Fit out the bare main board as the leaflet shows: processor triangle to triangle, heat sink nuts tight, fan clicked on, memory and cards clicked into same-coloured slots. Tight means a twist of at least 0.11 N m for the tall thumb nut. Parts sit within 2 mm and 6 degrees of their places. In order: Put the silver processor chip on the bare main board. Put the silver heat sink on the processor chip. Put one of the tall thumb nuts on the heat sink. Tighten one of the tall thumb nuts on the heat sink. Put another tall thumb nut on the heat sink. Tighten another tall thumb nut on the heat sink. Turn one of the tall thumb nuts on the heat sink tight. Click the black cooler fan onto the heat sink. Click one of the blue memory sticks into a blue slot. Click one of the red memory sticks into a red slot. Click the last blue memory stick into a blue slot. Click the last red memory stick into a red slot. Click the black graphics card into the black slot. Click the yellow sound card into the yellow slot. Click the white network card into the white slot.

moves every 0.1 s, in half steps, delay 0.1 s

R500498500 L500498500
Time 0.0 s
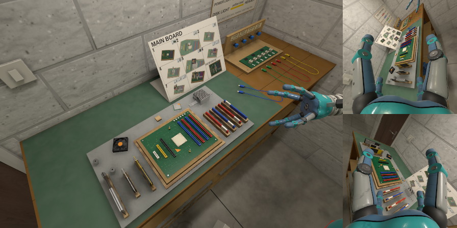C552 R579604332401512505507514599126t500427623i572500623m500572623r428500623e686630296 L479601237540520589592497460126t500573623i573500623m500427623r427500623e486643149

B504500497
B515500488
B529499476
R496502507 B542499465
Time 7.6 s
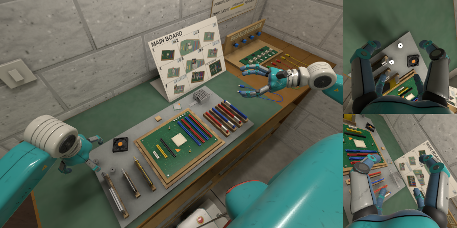C552 R562613367411538524528505596101t500442623i556500623m500556623r444500623e671616325 L429630306483596523422473557101t500558624i556500624m500444624r444500624e417583224

R439532517499494462500t500506500i489500500m500489500r511500500e431462592 L497512505499464490500t500494500i489500500m500511500r511500500
R438534519499492462500t500508500i489500500m500489500r511500500e421476586 L497514505499466490500t500492500i489500500m500511500r511500500
R439534517498492464500t500508500i488500500m500488500r512500500 L497516505499466490500t500491500i488500500m500512500r512500500
R439534517498492464500t500509500i488500500m500488500r512500500 L497514505499466490500t500491500i488500500m500512500r512500500
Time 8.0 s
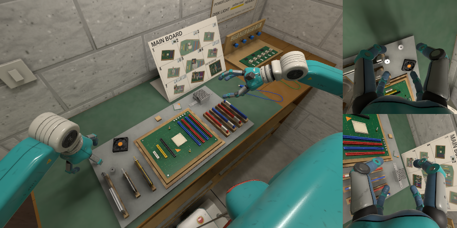C552 R548621372424562520524498597081t500449623i543500623m500543623r457500623e657607345 L428633307485597519408479534080t500551624i543500624m500457624r457500624e417585227

R439534517498490464500t500508500i489500500m500489500r511500500 L495512504500466493500t500492500i488500500m500512500r512500500
R438536514498490464500t500512500i494500500m500494500r506500500 L497512505500466493500t500489500i487500500m500513500r513500500
R436536513497490466500t500512500i496500500m500496500r504500500 L497514505498464492500t500488500i489500500m500511500r511500500
R437536516497490466500t500503499i494500498m500494498r506500498 L497514505498464492500t500487499i494500499m500506499r506500499
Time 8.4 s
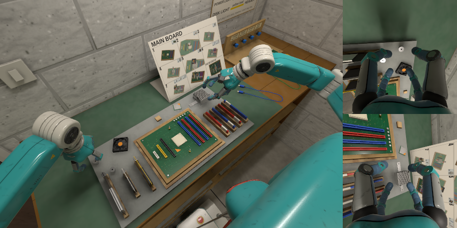C552 R535630375442580514515494599057t500461623i531500623m500531623r469500624e635607359 L427637308487598514401486509055t500539624i529500624m500471624r471500624e418588230

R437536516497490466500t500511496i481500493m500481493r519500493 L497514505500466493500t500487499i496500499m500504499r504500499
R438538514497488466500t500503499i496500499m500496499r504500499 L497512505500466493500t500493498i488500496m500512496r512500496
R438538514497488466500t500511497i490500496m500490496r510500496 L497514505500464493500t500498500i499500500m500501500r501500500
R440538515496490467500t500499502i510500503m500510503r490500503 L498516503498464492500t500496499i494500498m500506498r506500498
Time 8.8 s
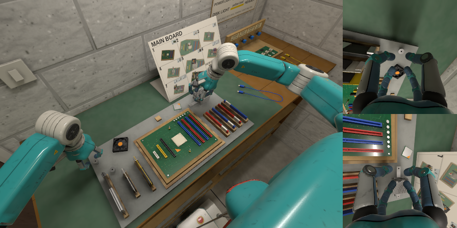C552 R521640379464593508505494600034t500472621i519500620m500519620r481500620e611606365 L426640310490599510402492482031t500524623i521500622m500479622r479500622e419590233

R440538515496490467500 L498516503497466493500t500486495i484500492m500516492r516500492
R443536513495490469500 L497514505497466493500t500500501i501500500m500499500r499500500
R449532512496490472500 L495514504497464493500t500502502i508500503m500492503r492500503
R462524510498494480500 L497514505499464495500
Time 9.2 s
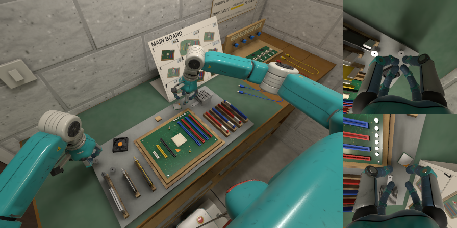C552 R509649382488599502495497600043t500471623i527500622m500527622r473500622e585602363 L426644311494600506410497457013t500516620i510500618m500490618r490500618e421593236

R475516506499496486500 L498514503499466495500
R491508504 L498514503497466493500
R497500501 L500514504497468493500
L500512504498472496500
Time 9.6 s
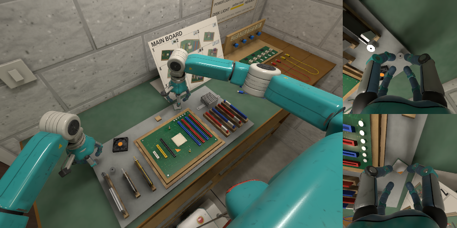C552 R503654384500600500491500600045t500471623i529500623m500529623r471500623e570599358 L425648312497600502424500435029t500521623i521500623m500479623r479500623e422596238

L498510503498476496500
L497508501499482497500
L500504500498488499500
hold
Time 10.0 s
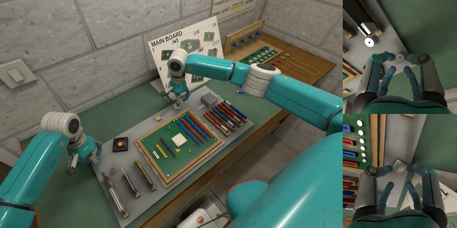C552 R502654384500600501491499600045t500471623i529500623m500529623r471500623e571599358 L424651313500600500438501422030t500521623i522500623m500478623r478500623e423597240

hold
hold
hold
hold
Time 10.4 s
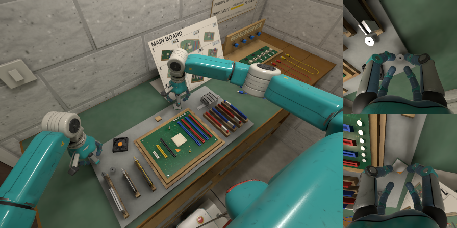C552 R503654384500600501491499600045t500471623i529500623m500529623r471500623e571599358 L424652313500600500440500420030t500521623i522500623m500478623r478500623e424597241

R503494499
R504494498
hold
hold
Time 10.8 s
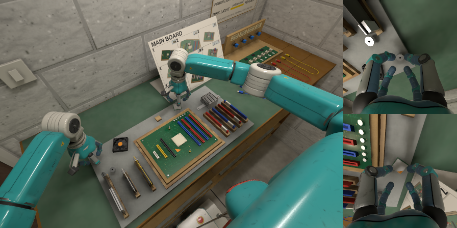C552 R503653384500600501491499600045t500471623i529500623m500529623r471500623e571599358 L424652313500600500439500420030t500521623i522500623m500478623r478500623e424597241

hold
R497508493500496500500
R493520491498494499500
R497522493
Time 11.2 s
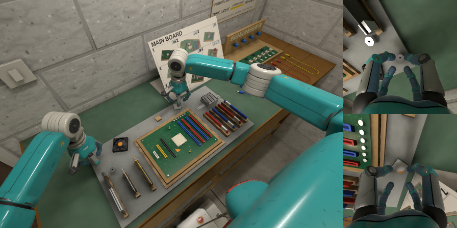C552 R503654384500600501490499600045t500471623i529500623m500529623r471500623e571600358 L424652313500600500439500420030t500521623i522500623m500478623r478500623e424597241

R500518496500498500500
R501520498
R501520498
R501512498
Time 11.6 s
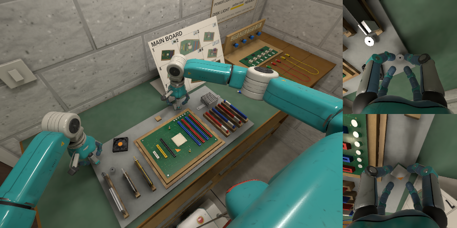C552 R502659383500600500488500599045t500471623i529500623m500529623r471500623e570602357 L424652313500600500439500420030t500521623i522500623m500478623r478500623e424597241

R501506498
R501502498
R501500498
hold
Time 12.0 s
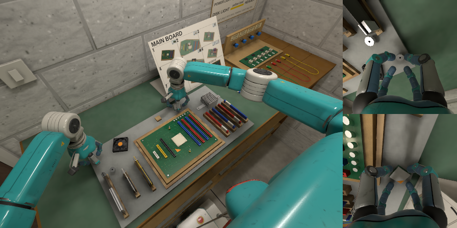C552 R502662383500600500488500599045t500471623i529500623m500529623r471500623e569603356 L424652313500600500439500420030t500521623i522500623m500478623r478500623e424597241

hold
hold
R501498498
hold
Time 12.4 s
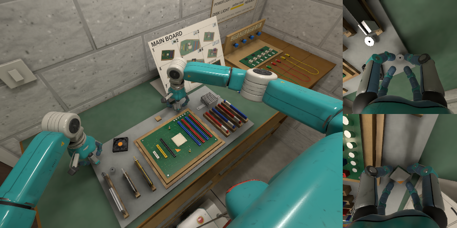C552 R502662383500600500488500599045t500471623i529500623m500529623r471500623e569603356 L424652313500600500439500420030t500521623i522500623m500478623r478500623e424597241

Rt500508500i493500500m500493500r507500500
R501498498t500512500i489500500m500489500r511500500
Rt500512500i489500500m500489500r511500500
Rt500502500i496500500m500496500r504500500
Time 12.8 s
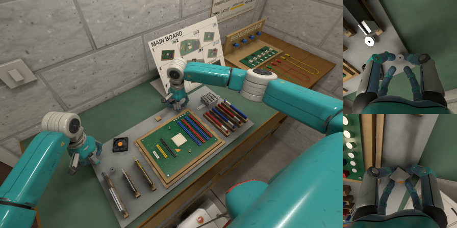C552 R502662383500600500488500599034t500477623i524500623m500524623r476500623e569603356 L424652313500600500439500420030t500521623i522500623m500478623r478500623e424597241

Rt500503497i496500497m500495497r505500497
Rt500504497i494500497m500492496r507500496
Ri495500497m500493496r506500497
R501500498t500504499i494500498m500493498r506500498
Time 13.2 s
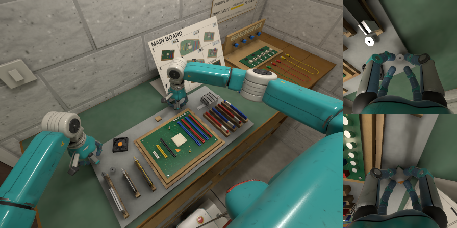C552 R502662383500600500488500599025t500482622i519500622m500520622r481500622e569603356 L424652313500600500439500420030t500521623i522500623m500478623r478500623e424597241

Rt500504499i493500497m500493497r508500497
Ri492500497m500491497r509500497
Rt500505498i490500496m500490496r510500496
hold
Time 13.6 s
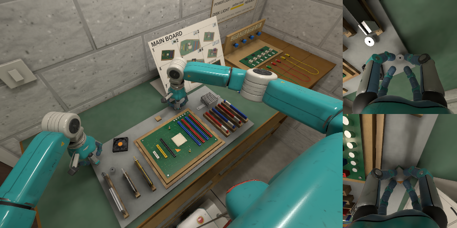C552 R502662383500600500488500599022t500483622i519500622m500519622r481500622e569603356 L424652313500600500439500420030t500521623i522500623m500478623r478500623e424597241

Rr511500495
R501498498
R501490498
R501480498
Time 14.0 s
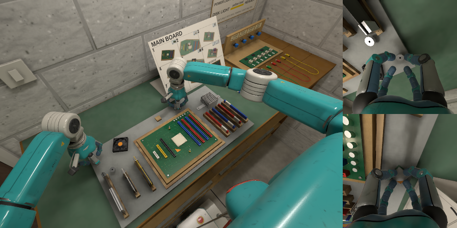C552 R502662383500600500488500599022t500483622i519500622m500519622r481500622e569603356 L424652313500600500439500420030t500521623i522500623m500478623r478500623e424597241

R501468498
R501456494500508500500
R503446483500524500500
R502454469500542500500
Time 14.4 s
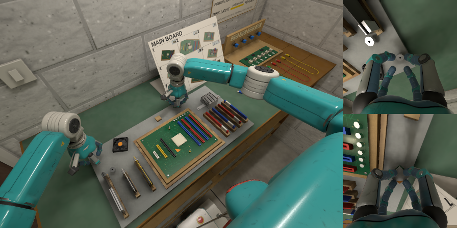C552 R502656383500600500491500600022t500484622i518500622m500518622r481500622e570600357 L424652313500600500439500420030t500521623i522500623m500478623r478500623e424597241

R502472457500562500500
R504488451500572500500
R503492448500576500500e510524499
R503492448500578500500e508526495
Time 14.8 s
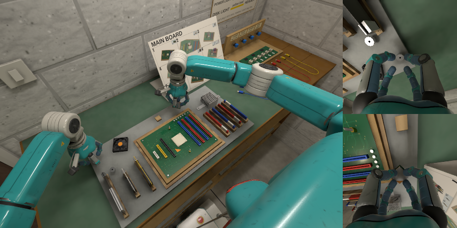C552 R502650374500600500532500595022t500484622i518500622m500518622r481500622e573600359 L424652313500600500439500420030t500521623i522500623m500478623r478500623e424597241

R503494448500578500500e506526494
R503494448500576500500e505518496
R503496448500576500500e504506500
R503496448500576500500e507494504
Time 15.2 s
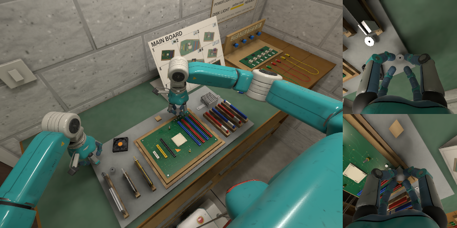C552 R503649363500600500579500562022t500484622i518500622m500518622r481500622e575606358 L424652313500600500439500420030t500521623i522500623m500478623r478500623e424598241

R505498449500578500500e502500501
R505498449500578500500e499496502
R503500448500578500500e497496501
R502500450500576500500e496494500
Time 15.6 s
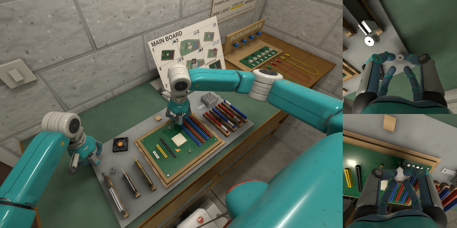C552 R504649352500600500600500509022t500484622i518500622m500518622r481500622e575605359 L424652313500600500439500420030t500521623i522500623m500478623r478500623e424597241

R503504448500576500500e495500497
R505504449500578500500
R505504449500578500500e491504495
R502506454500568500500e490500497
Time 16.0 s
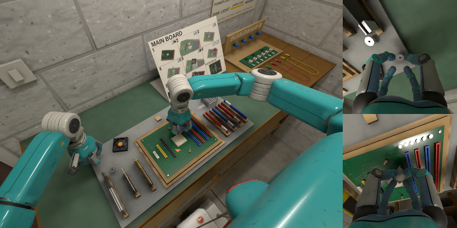C552 R504650342500600500588500453022t500484622i518500622m500518622r481500622e575605358 L424652313500600500439500420030t500521623i522500623m500478623r478500623e424597241

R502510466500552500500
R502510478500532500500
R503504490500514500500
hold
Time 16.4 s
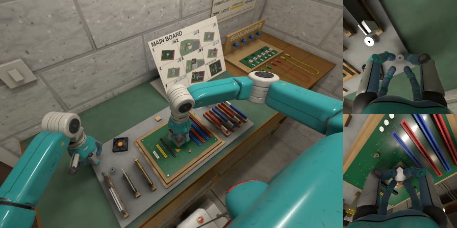C552 R504652334500600500563500423022t500484622i518500622m500518622r481500622e573607357 L424652313500600500439500420030t500521623i522500623m500478623r478500623e424598241

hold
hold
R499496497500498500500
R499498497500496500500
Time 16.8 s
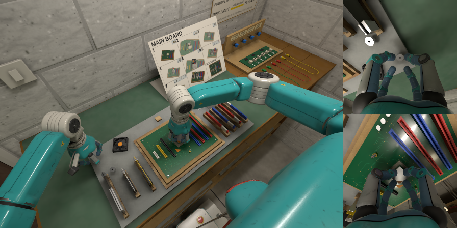C552 R505653334500600500562500422022t500483622i518500622m500518622r481500622e573607357 L424652313500600500439500420030t500521623i522500623m500478623r478500623e424598241

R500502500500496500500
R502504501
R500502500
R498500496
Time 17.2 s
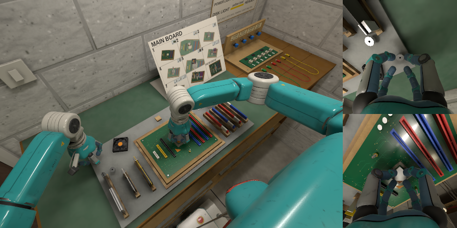C552 R504653334500600500564499423022t500484622i518500622m500518622r481500622e573607357 L424652313500600500439500420030t500521623i522500623m500478623r478500623e424598241

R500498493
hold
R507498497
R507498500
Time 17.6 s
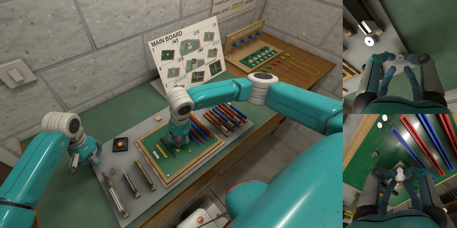C552 R504654333500600500564500423022t500483622i518500622m500518622r481500622e573607356 L424652313500600500439500420030t500521623i522500623m500478623r478500623e424598241

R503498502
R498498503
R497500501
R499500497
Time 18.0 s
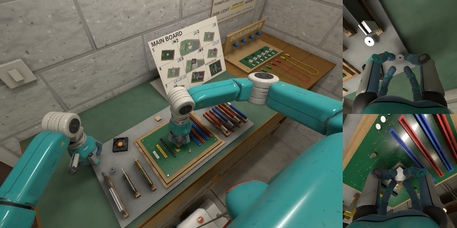C552 R505654334500600499564499423022t500483622i518500622m500518622r481500622e573607357 L424652313500600500439500420030t500521623i522500623m500478623r478500623e424598241

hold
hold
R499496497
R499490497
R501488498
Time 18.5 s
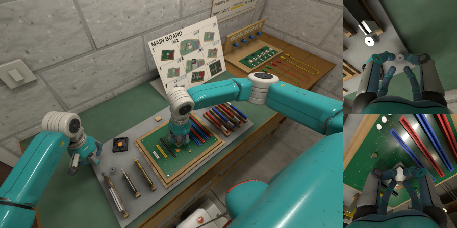C552 R504654334500600500564499423022t500483622i518500622m500518622r481500622e573607357 L424652313500600500439500420030t500521623i522500623m500478623r478500623e424598241

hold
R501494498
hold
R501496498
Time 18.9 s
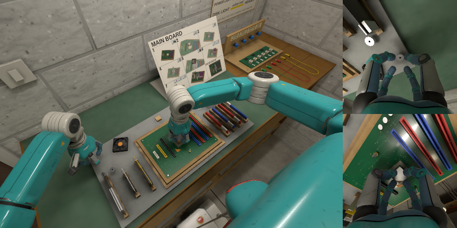C552 R504652334500600500564500423022t500483622i518500622m500518622r481500622e573607357 L424652313500600500439500420030t500521623i522500623m500478623r478500623e424598241

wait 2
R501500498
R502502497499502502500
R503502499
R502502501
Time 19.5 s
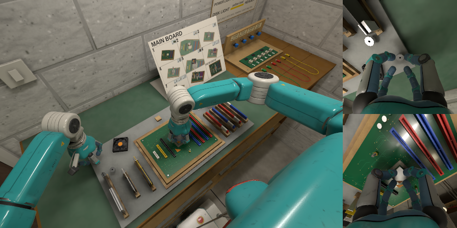C552 R504653333500600499563499423022t500483622i518500622m500518622r481500622e573607357 L424652313500600500439500420030t500521623i522500623m500478623r478500623e424598241

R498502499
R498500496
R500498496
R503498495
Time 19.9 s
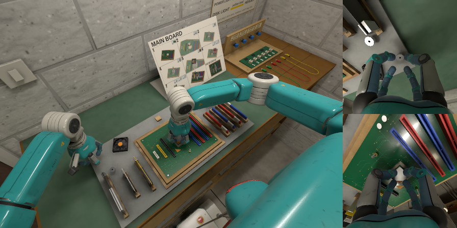C552 R504654334500600499563500422022t500483622i518500622m500518622r481500622e573608357 L424652313500600500439500420030t500521623i522500623m500478623r478500623e424598241

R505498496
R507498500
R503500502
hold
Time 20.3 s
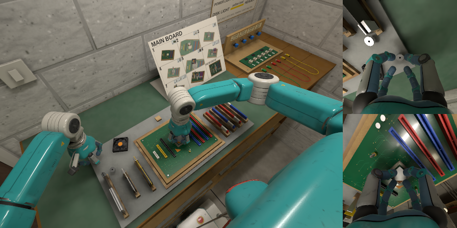C552 R505654333499600499563500423021t500483622i518500622m500518622r481500622e574608357 L424652313500600500439500420030t500521623i522500623m500478623r478500623e424598241

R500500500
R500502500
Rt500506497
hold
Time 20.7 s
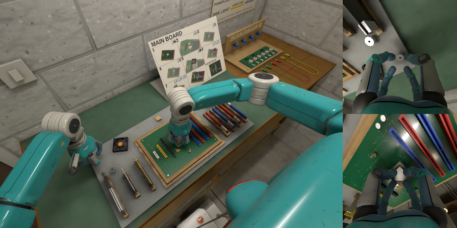C552 R504654334500600499563499422022t500483622i518500622m500518622r481500622e574608357 L424652313500600500439500420030t500521623i522500623m500478623r478500623e424598241

hold
R501498498t500504498i492500496m500492496r508500496
R501496498t500498500i499500499m500499499r502500499
Rt500492501i506500501m500507501r494500501
Rt500489501i509500501m500510501r491500501
Ri509500501r491500501
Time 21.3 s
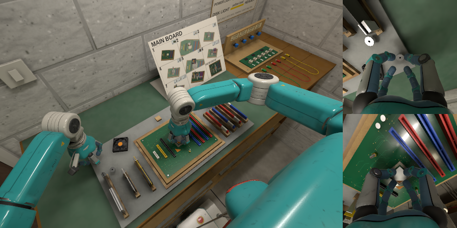C552 R504654334500600499563500422029t500479622i521500622m500520622r479500622e574608357 L424652313500600500439500420030t500521623i522500623m500478623r478500623e424598241

R501492498
R501486498
R503478502502500501500t500496500i505500500m500505500r495500500
R512474523506500506500t500487500i513500500m500513500r487500500
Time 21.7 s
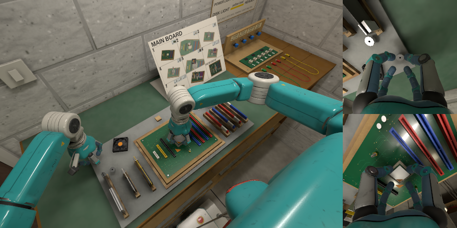C552 R504653334499600499563500423043t500472623i528500623m500528623r472500623e573607357 L424652313500600500439500420030t500521623i522500623m500478623r478500623e424598241

R524474549512500512500
R537478571516500516500
R543484584517500519500t500497500i504500500m500504500
R544488591515500518500
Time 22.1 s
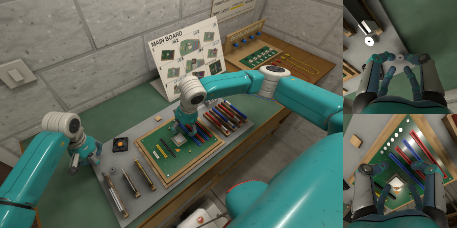C552 R510648346490599509562513423067t500460623i540500623m500539623r460500623e582604361 L424652313500600500439500420030t500521623i522500623m500478623r478500623e424598241

R544492591511500513500
R544494591504502505500
R543496593499502497500
R541496592495500492500
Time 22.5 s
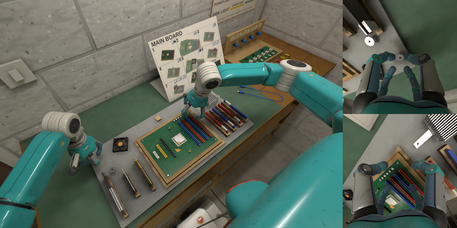C552 R519647366483597514561522423068t500459623i540500623m500540623r460500623e599602366 L424652313500600500439500420030t500521623i522500623m500478623r478500623e424598241

R541498592490500489500
R541498592486500485500
R538500588484500484500
R531500569486500485500
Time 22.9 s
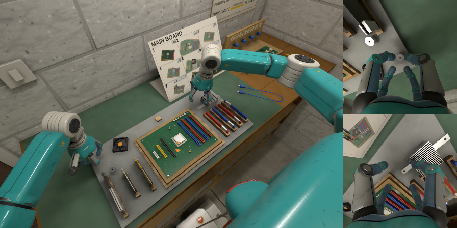C552 R528648387492600505562509422068t500459623i540500623m500540623r460500623e603598367 L424652313500600500439500420030t500521623i522500623m500478623r478500623e424598241

R524500547490500489500
R512498523496500495500
hold
R503496499
